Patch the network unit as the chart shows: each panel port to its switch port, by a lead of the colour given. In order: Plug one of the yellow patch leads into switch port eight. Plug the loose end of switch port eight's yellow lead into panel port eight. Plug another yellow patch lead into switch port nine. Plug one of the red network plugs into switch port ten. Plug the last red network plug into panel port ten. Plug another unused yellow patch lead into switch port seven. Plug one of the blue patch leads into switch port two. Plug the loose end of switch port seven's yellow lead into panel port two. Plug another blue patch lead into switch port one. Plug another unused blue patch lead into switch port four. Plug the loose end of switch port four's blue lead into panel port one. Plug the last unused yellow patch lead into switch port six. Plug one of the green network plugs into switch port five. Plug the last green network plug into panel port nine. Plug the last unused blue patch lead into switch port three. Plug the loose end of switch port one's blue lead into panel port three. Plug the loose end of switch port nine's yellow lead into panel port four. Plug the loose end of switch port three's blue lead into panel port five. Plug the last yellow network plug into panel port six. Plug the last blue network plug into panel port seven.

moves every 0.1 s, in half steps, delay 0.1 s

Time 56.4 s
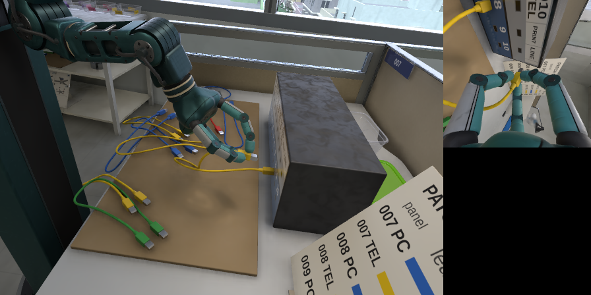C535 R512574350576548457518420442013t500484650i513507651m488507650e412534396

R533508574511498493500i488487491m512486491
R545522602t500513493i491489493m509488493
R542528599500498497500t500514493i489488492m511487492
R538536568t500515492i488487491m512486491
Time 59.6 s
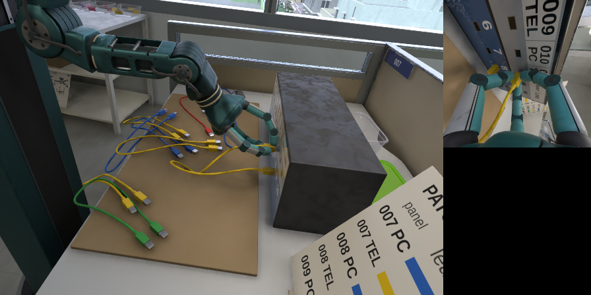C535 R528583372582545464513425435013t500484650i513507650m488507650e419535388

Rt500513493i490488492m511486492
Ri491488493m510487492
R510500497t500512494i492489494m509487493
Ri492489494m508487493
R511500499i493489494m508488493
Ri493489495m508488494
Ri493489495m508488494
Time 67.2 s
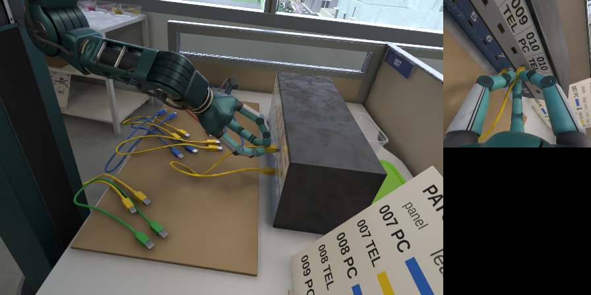C535 R524582372583554490517458411008t500489653i510506653m488507653e421535391

Rt500513493i481489488m519489488
Rt500509495i487492492m514492492
Rt500510495i486492491m515491491
Rt500511494i484491490m517490489
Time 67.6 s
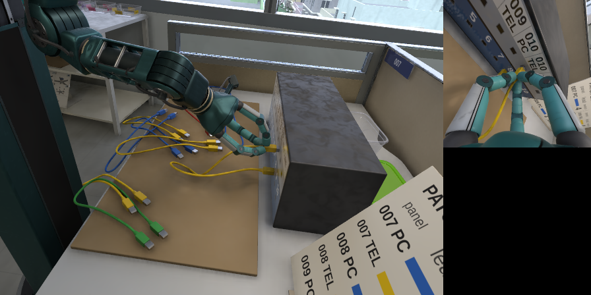C535 R525582372584554490517458411005t500489652i508505652m490506653e421535391

Rt500513493i482490488m519489488
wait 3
R503502500
R504502501
R510500500
R514500498
R517500498
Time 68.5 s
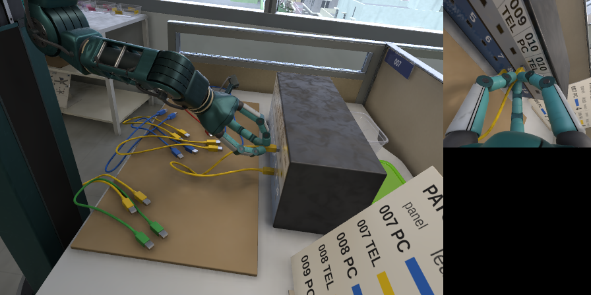C535 R525582372584554490516458411004t500490652i508505652m489506653e421535391

R520500498
R522498497
R522498497
hold
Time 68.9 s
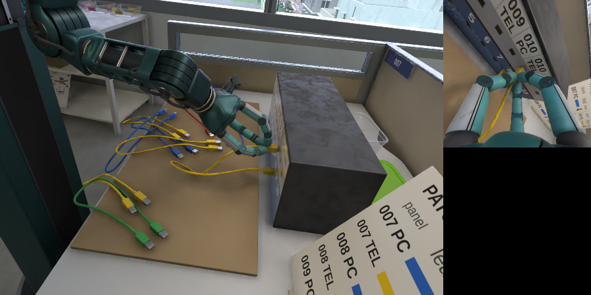C535 R526582372583555490517458411004t500490652i507504651m489506653e422535390

hold
hold
hold
R508502499
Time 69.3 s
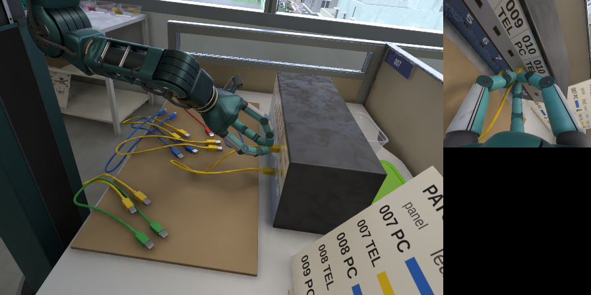C535 R527582372583555490517458411004t500490652i507504651m489506653e423535390

R501502498
R497504500
R497504500i484491490
R496504502t500508495i490494493m514492491
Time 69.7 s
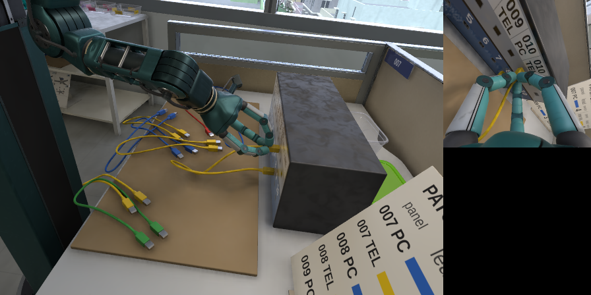C535 R526582371584554490517458411004t500490652i507504651m489506653e422535390

Rt500499499i500500498m503498496
Rt500493501i507504501m496502499
R497502500t500493501i509505502m495503500
R497500500t500493501i509505502m495503501
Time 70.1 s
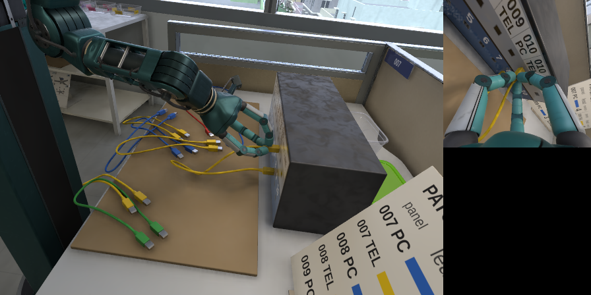C535 R526582372584554490517458411007t500487652i509505651m489506652e422535390

Rt500498500i504502501
Rm499500500
hold
R497498500
R494496501t500498500i502501500m498501500
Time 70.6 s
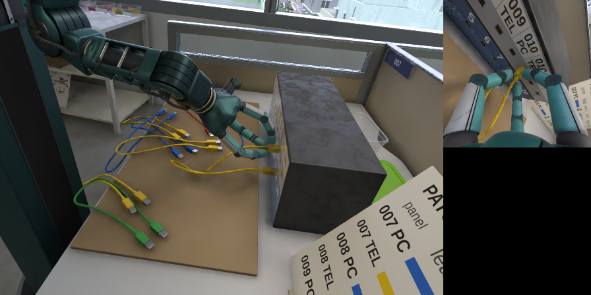C535 R526582372583554490517458411020t500482652i516509653m484509652e422535390

R486490502
R478480503
R472462503
R469448504
